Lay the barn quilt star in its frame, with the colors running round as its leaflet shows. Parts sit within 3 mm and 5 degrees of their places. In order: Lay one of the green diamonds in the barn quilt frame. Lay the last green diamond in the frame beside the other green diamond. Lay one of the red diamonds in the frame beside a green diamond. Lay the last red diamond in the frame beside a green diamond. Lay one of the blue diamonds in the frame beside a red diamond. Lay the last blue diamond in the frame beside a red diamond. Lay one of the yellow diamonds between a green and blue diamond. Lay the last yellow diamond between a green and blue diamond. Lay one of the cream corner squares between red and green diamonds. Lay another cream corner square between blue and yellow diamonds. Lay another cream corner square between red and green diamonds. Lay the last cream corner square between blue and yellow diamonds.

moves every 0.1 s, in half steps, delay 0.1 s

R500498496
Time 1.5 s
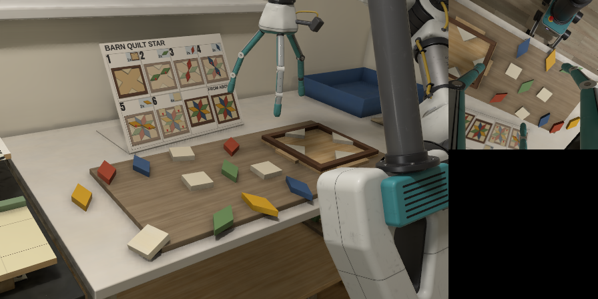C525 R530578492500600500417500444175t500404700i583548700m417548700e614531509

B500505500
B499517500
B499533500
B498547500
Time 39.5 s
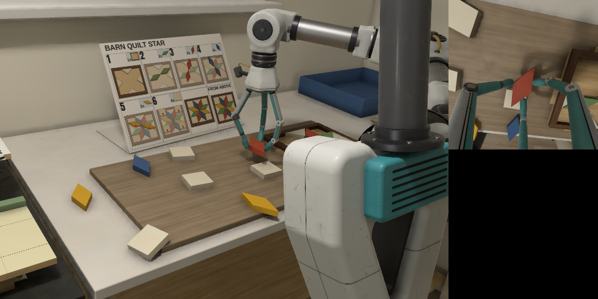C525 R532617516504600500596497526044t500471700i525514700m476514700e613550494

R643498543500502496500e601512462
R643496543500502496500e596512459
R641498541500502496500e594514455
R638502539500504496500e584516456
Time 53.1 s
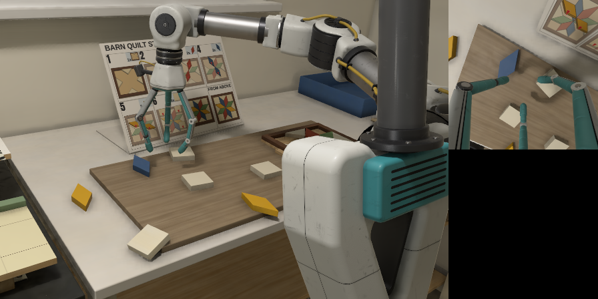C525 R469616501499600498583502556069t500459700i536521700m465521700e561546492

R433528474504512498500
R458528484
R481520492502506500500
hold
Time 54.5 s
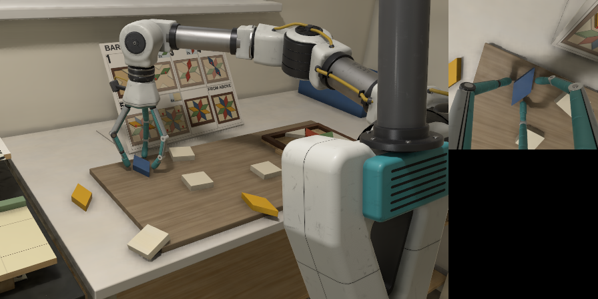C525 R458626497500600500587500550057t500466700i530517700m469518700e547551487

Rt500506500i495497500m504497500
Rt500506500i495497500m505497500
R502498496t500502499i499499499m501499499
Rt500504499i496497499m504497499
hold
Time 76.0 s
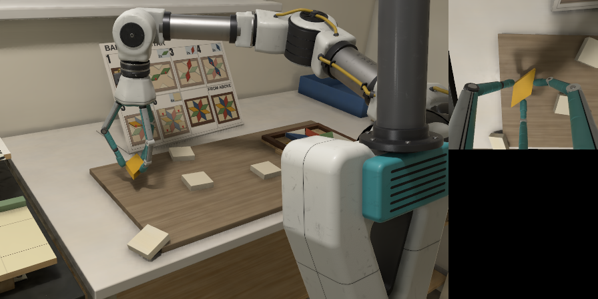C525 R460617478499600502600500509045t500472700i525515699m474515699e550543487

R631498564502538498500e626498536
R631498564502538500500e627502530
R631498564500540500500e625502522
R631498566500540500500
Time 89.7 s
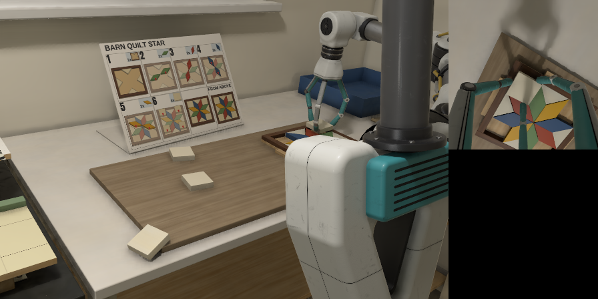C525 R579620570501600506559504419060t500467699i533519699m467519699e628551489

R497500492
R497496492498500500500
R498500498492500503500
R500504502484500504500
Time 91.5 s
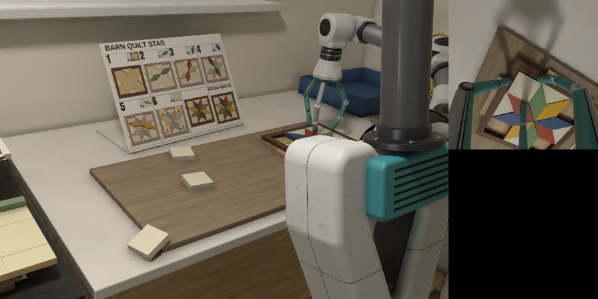C525 R579622569499600497559498419067t500464699i536521699m464521700e623552492

R468458481502486500500i505503500m495503500
R445458467502476500500i501501500
R415466454502466500500
R392476442500460500500e471488507
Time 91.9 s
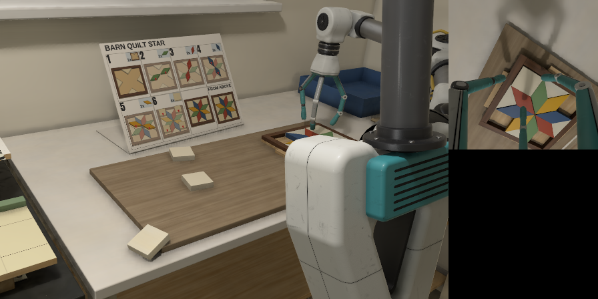C525 R575618567499600497563499423086t500451699i543525700m457525700e622550492

R375484434500458500500e461486510
R369490428500458502500
R366494426500458502500
R366498426500456502500
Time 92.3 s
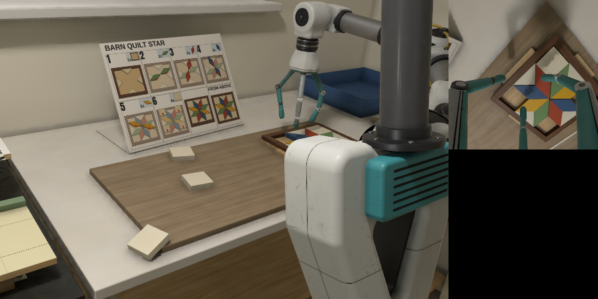C525 R557615558500600498579499439086t500451699i543525700m457525700e618547493

R364498427500456500500
R365498429500456500500
R364496427502458502500
R364496427502458502500e415494512
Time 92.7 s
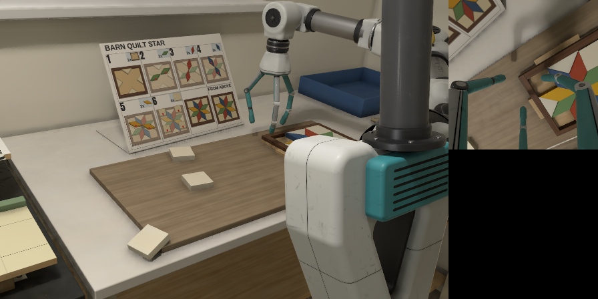C525 R536615547500600498591499459086t500451699i543525700m457525700e608546495

R364496427502458502500e412494508
R365496429500456502500e404494505
R365498429500456502500
R367498428500456500500
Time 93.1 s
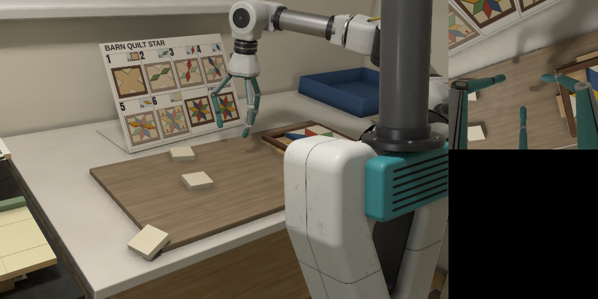C525 R514615536500600499598500482086t500451699i543525700m457525700e594545496

R369502428502458500500
R373508432502458500500
R390518438502458502500
R409526450500458502500
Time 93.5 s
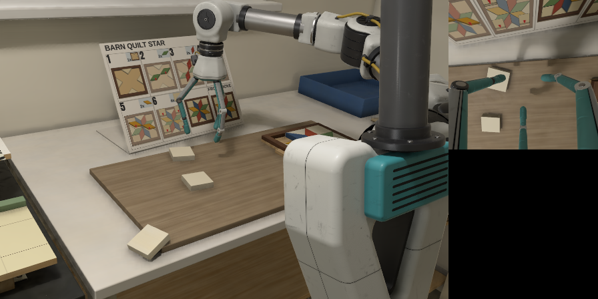C525 R493615524501600499600499506086t500451699i543525700m457525700e577545495

R438528466500464502500
R462526478500474502500
R483518488
hold
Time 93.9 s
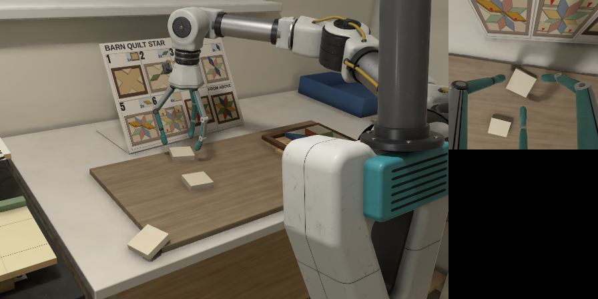C525 R481620518500600500597500526086t500451699i543525700m457525700e567547494

R498502496502498500500
hold
R500498498
R500496498500500500500
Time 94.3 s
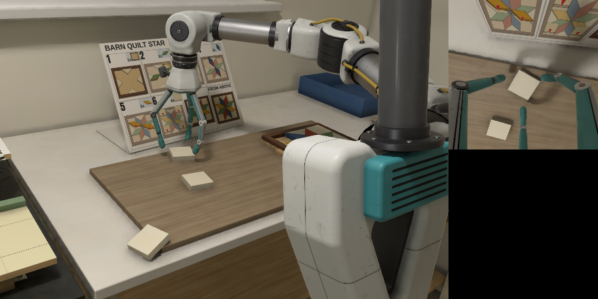C525 R480621518500600500596500529086t500451699i543525700m457525700e567548494

hold
R502504498t500505500i496497500m504498500
R502520498
R502528498t500505500i496498500m504498500
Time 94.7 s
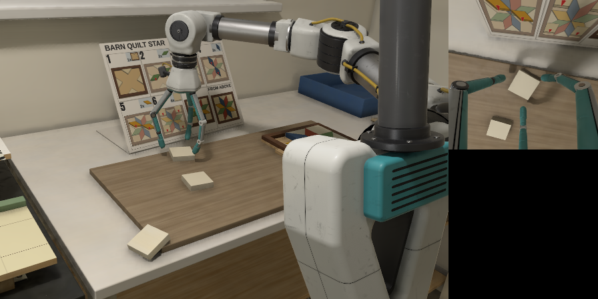C525 R480621518500600500596500529084t500452699i542524700m458524700e567548494

R502528498t500505500i495498500m504497500
R502518498t500505500i495498500m504497500
Rt500505500i496497500m505497500
Rt500505500i496497500m505498500
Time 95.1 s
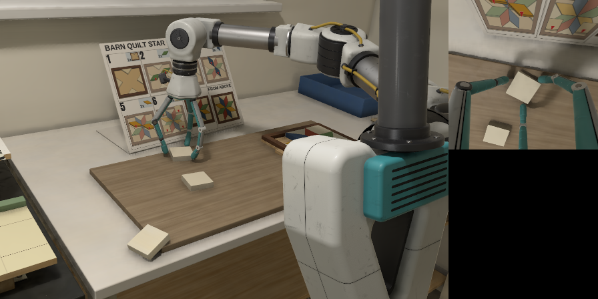C525 R480626518500600500596500529070t500460699i536521700m463521700e567550494

Rt500505500i495497500m505498500
Rt500505500i499500500m501500500
Rt500501500
Rt500502500i495498499m505497499
Ri494497499m506497499
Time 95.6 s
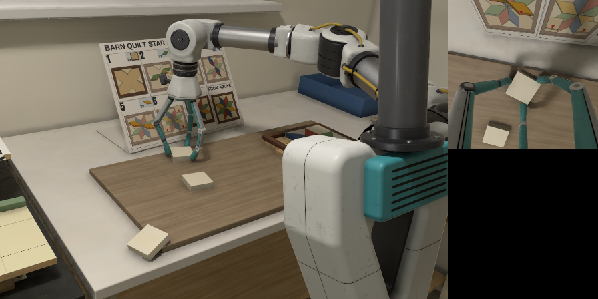C525 R480626518500600500596500529062t500465700i533519700m466519700e567550494

hold
Rt500502499m505498499
R500496498
R502480500
R510464501500498500500i495498499
R527450509500496502500
R550448517500492502500
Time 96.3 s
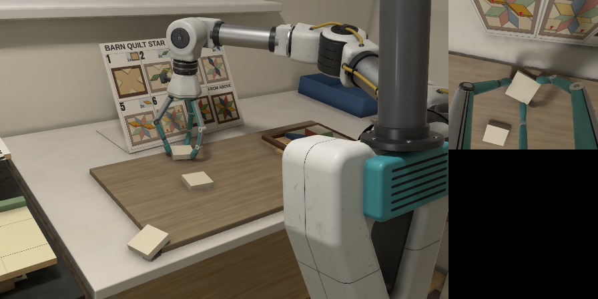C525 R481624518500600500596500529061t500466699i533519700m467519700e567549494

R577456529500488502500e571480509
R598468539500488502500
R613480545500486502500
R621490549500486502500
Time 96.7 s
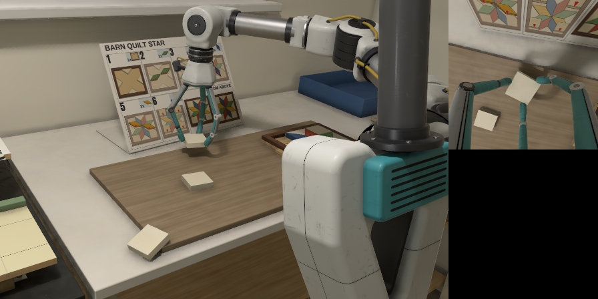C525 R491617522499600500594501534061t500465699i533519700m466519700e578546496

R623494548500486502500
R625496548500486502500
R625498548500486502500
R625498548500486502500
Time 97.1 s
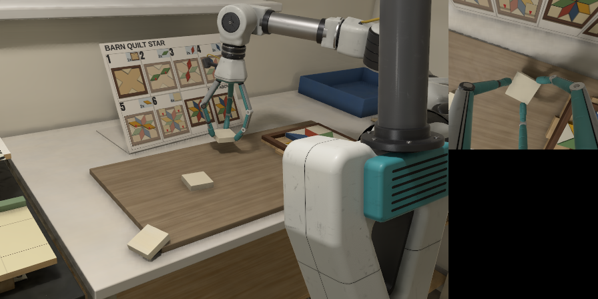C525 R510616531497600500591503541061t500465699i533519700m466519700e595547497

R625498550500486502500e589512487
R623498548500486502500e585510484
R621498549500486502500
R615502545500486502500m505499499
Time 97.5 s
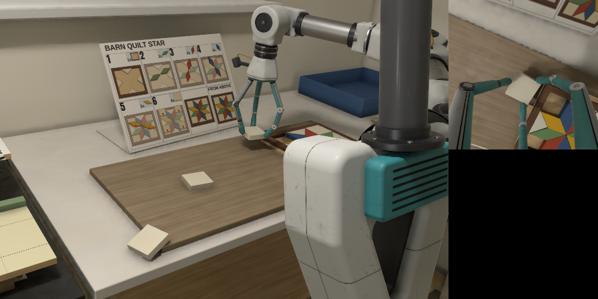C525 R530617539495600500587504548061t500465699i533519700m466519700e611549495

R600506541500486502500
R583508532502486502500
R556510521502488502500
R535508511
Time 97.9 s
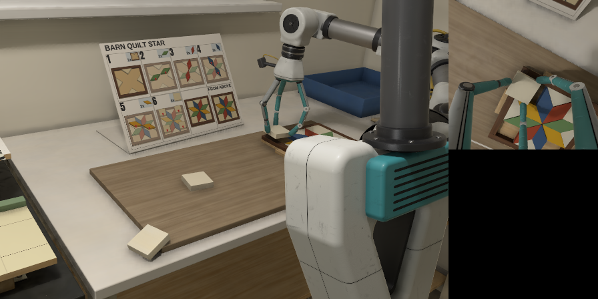C525 R547618547494600499583506555061t500466699i533519700m467519699e622551492

R516506504
hold
hold
hold
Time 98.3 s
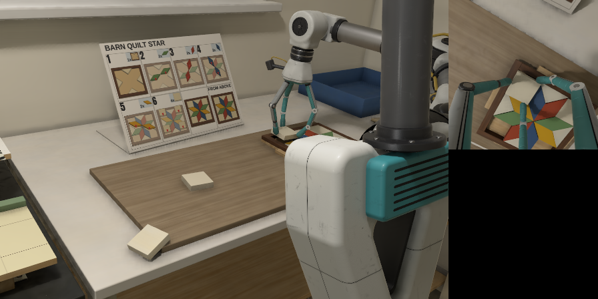C525 R551619549493600500581506558061t500466699i533519700m467519699e625552491

hold
R497502494504498500500
R497508492506498497500
R499508494
R502504496
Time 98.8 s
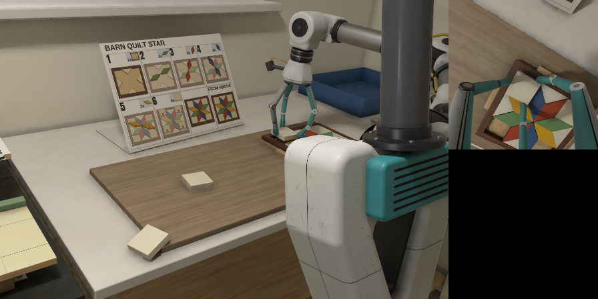C525 R551620549493600501581505558061t500466699i533519700m467519699e625552491

R504500498
hold
R498500496499500490500
R492504499498500482500
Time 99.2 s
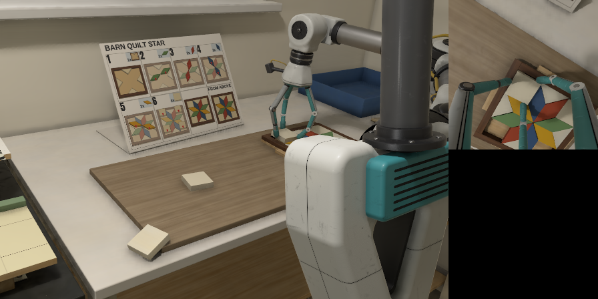C525 R552621549494600502581503559061t500466699i533519700m467519699e626552491

R490504499498500482500
R492502499499500488500
hold
hold
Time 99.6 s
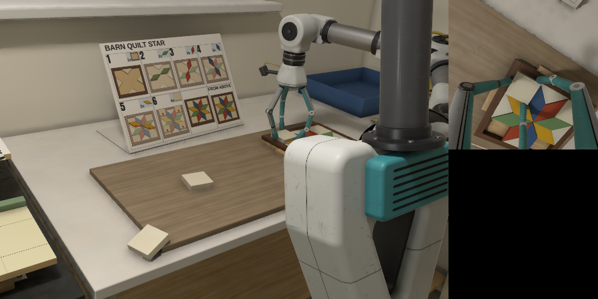C525 R551622549502600501581497559061t500466699i533519700m467519699e620551492

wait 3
R500498496t500501500i497499500m503499500
R500500496t500499500i500500501m500500501
Ri501500500m499501500
Rt500498500i501501500m499501500
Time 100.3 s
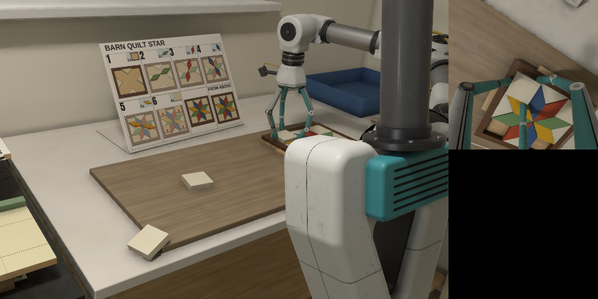C525 R551622549503600501581497559063t500465699i534519700m466520700e620551493

Rt500497500i502501499m498501499
R500494496t500491500i506504499m494503499
R495482494t500488501i509505500m491505500
R491470487t500490500i506504500m494504500
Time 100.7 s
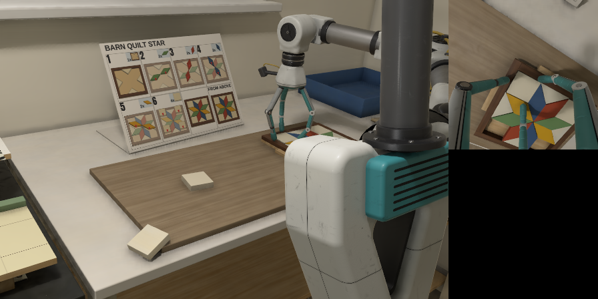C525 R551622548503600501581497559074t500458699i539522699m462522699e620551493

R475460470500502500500
R457460452500504500500e486482501
R435466428500506500500e478480504
R419476407500506502500
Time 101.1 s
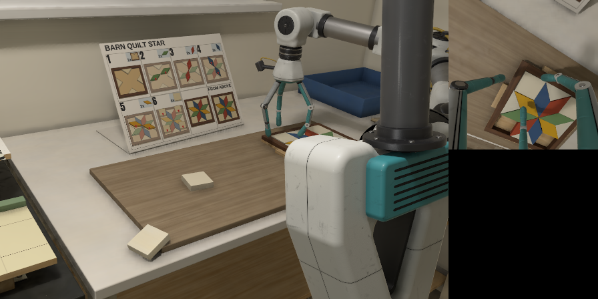C525 R547617544503600501582497558086t500450699i543525699m457525699e619549492

R407486392500506502500
R401492387498506502500
R398494383498506502500
R396498381498506500500e441490512
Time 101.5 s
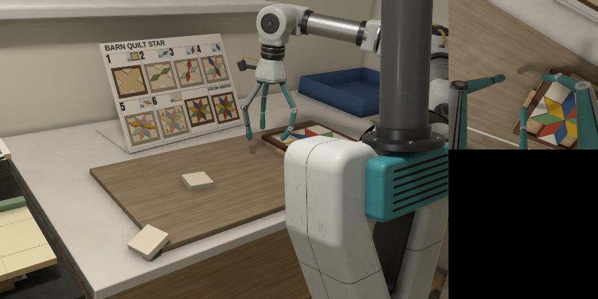C525 R533615528502600501584497555086t500450699i543525699m457525699e615547493

R398498381498506502500e437486510
R398496381498506502500
R398496381498506502500
R396498381498506502500
